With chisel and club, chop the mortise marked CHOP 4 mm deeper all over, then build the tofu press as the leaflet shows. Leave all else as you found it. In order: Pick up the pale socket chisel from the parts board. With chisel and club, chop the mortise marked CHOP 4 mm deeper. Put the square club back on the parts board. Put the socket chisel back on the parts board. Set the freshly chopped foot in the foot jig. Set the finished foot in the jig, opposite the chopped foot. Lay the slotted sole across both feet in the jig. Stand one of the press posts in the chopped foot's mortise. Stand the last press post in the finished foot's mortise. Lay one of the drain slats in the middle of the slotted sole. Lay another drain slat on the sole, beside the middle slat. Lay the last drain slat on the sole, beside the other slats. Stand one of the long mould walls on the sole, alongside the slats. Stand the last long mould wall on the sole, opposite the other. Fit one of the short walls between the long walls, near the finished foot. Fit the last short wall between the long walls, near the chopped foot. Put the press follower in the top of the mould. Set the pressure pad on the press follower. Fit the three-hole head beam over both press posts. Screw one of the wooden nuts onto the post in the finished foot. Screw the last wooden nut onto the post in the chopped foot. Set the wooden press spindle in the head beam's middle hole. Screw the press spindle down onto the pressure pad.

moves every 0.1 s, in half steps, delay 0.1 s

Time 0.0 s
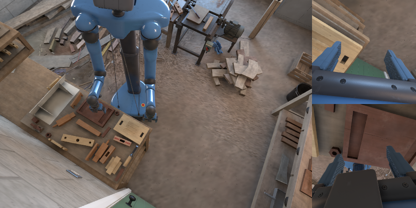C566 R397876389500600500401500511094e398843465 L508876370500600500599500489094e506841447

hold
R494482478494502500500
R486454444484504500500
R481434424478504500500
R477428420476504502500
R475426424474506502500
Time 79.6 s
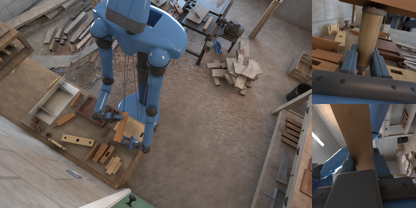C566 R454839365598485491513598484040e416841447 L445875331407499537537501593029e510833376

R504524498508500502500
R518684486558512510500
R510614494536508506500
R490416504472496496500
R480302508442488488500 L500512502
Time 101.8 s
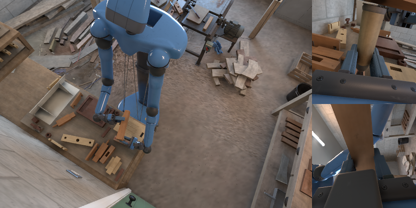C566 R457843361598486489513598488041e417840445 L447876330407501537537500593029e511834376

R512652488548510510490
R512664490552510510490
R498476502492498498500
R484324508450488490490
R490388504470492494490 L500512502
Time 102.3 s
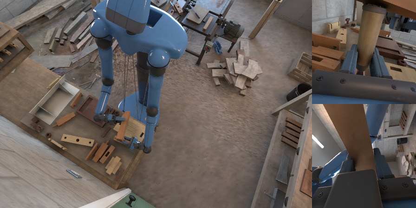C566 R458848361598487488512599492041e417840445 L447876330407501536536500593029e511833376

R508588492530506506490
R516696486564514510490
R504560496520504502500
R488368506458490492460
R486332508450488490490
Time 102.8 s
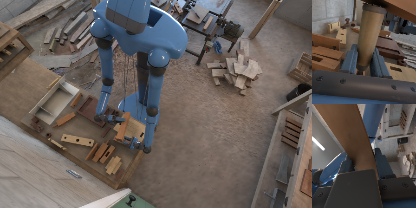C566 R458851361598489486511599496041e417840445 L447876330407501537537500593029e511833376

R500502498502500502490
R514676486556512510490
R510632492542508506490
R494434504480494496500
R482312508446486490490
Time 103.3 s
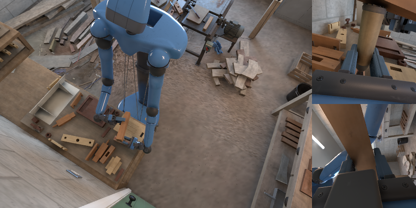C566 R458851361598488486511599495041e417840445 L447876330407501536536500593029e511833376

R494422502478494496490
R510622490540508508490
R514684490558514510490
R500520500506502500500
R486344506454490492490
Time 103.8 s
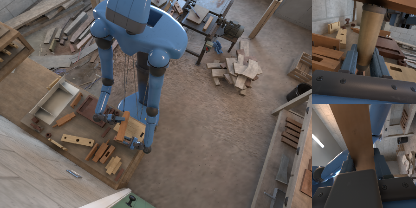C566 R458853361598489485510599498044e417840445 L447876330407501536536500593029e511833376

R488358504458490492490
R504546496516502502490
R516692486562512510490
R508596494530506504500
R490398504466494496490 L498512502
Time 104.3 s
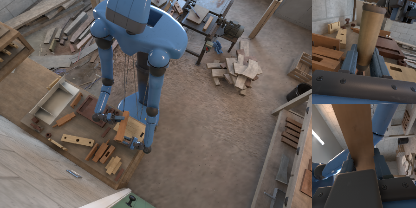C566 R458851361598489486511599499042e417840445 L447876330407501536536500593029e511833376

R484318510444488492490
R498462500490498498490
R512652488548510508490
R512664490550510508490
R498476500492498498500
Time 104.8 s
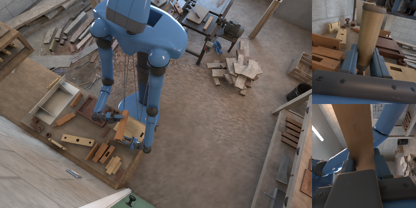C566 R458847361598488487511599493040e417840445 L447876330407501536537501593029e511833376

R484324506448488490490
R490388504468492494460
R508588494530506506500
R516696488564514510500
R504560496518504502500
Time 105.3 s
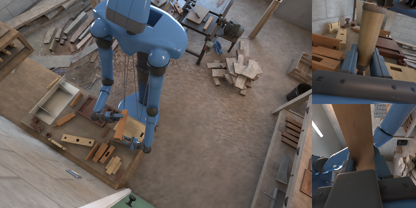C566 R457842361599487489512598487040e417840445 L447876330407501537537501593029e511833376

R488368504458490494500
R484332508450488490500
R500502498502500500500
R514676486556512510500
R510634494542508508500
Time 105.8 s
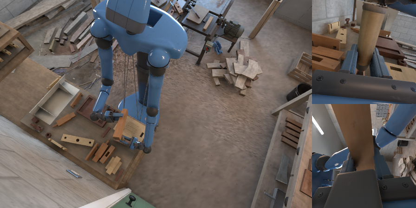C566 R457843361598487489512599489040e417840445 L447876330407501537537501593029e511833376

R494436504478494496500
R484306508442486488500
R486336508450488490500
R494436506
hold
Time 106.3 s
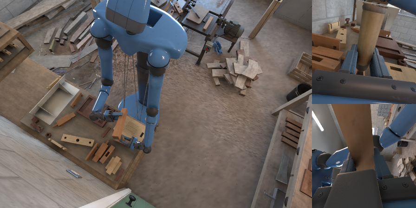C566 R456826362598482496516594471040e416839442 L447876330407501537537501593029e511833376

L498512502
R498500496498500498500
hold
R502500508496500500500
R508500540
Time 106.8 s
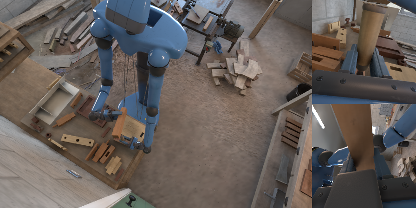C566 R456824363598480497518594470040e416839442 L447876330407501537537501593029e511833376

R512542550510502504500
R518642522544508508500
R522720494570514512500
R510602494532506506500
R488392502464494496500
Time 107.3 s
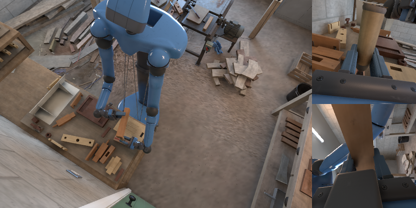C566 R460855369598489486511599500045e419843453 L447876330407501536536501593029e511833376

R482320506444488492500
R498480500494498500500
R516670488554510510500
R512636492542508506500
R492432504478496496500
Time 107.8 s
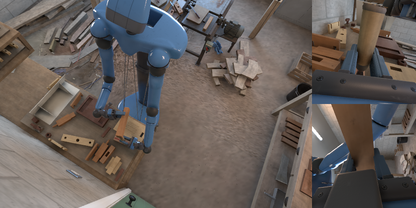C566 R459849369599489488510599495040e419843453 L447876330407501537537501593029e511833376

R482314508446488492500
R496440502484496498500
R514644490546508508500
R514666490552510508500
R496478502494498498500
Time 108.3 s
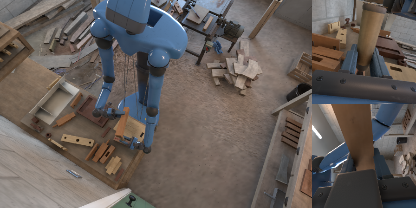C566 R459846369599489489511599492040e419843453 L447876330407501537537501593029e511833376

R482318508446488490500
R482324508448488490500
R492424504478494494500
hold
hold
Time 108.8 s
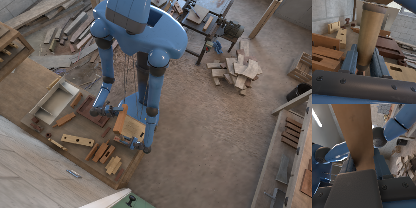C566 R457825371598482497516594470040e418842450 L447876330407501537537501593029e511833376

hold
R510606490530506506500
R522712482564514512500
R518672490554510508500
R498472502490498500500
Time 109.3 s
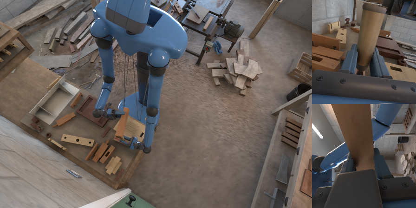C566 R459847369598487489512599493040e419843452 L447876330407501537537500593029e511833376

R482320508446488492500
R490404504474492496500
R510610492538506506500
R518686488560512508500
R502522498506502500500
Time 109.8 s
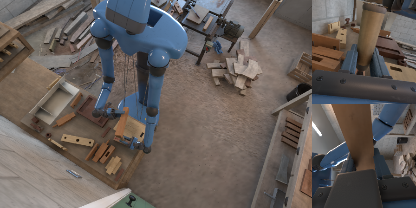C566 R460850369599488488511599496040e419843453 L447876330407501536536500593029e511833376

R484344506452490494500
R486360506460490494500
R506550496518502504500
R518692486562512510500
R508582496526506502500
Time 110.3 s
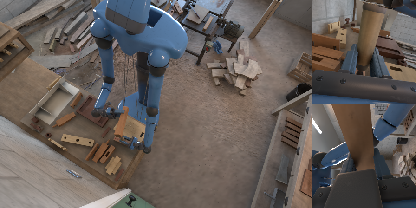C566 R459840369599486492512598485039e418842452 L447876330407501536536501593029e511833376

R488384506462494494500
R478300510436488490500 L500512502
R486366508456490494500
R496456502
hold
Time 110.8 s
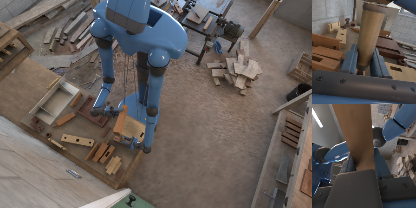C566 R457825371598482498516594469040e418842449 L447876330407501536536501593029e511833376

hold
R500500502
R504518502504502500500
R512608494532508506500
R520708484564514512500
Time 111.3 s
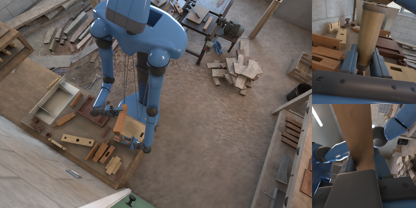C566 R458826371598482497516594471040e418842450 L447876330407501537537501593029e511833376

R514656490548510508500
R496452502484498498500
R482314508446488492500
R492420504478494496500
R512626490542508506500
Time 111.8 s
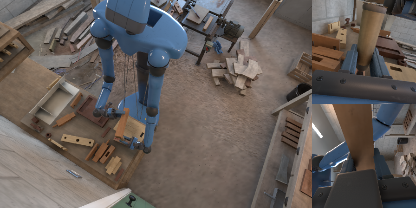C566 R458830371598484495515596474039e418842452 L447876330407501536536501593029e511833376

R516676490556510508500
R500496500498498500500
R482324506448488492500
R488386504468492494500
R508590494530506504500
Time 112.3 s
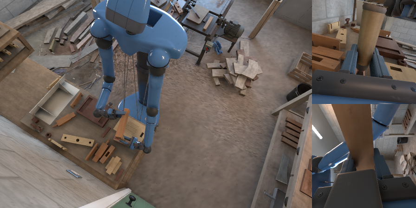C566 R458835371599484493514597479040e418842452 L447876330407501536536501593029e511833376

R518690488562512508500
R504540498512502502500
R484348506452490494500
R480306510442488490500
R490392508468492494500
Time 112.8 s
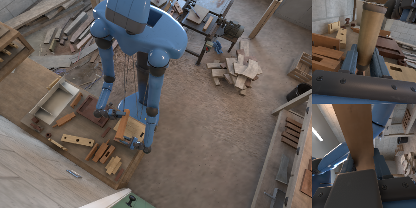C566 R458832371598483494515596476040e418842451 L447876330407501536536501593029e511833376

R498472502492496498500
hold
hold
R500500504498498500500
R502518508502496502500
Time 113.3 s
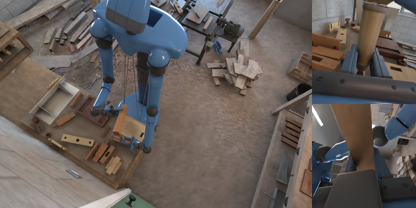C566 R457825372598482498517594470039e418842450 L447876330407501537537500593029e511833376

R512610498532504506500
R522708486564514512500
R518656492548510510500
R496452502484496498500
R480314508446488490500
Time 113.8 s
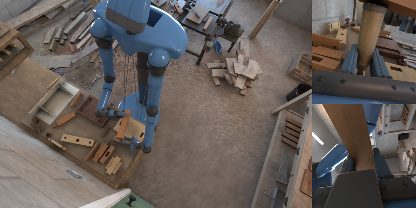C566 R461852372599489490511599495040e419843454 L447876330407501536536500593029e511833376

R490418502478494496500
R512624492540508508500
R518674490556512508500 L498514500
R500496500498498498500
R480324508450486492500
